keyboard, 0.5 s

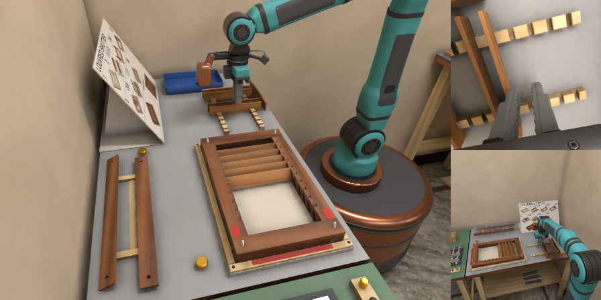R 48 531 950, 2 100 -7, 24 -8 -97, 16. Camera 607, 1 62 78, 100 -2 0

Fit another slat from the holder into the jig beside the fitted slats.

> a2 f4 w17 i2 j1
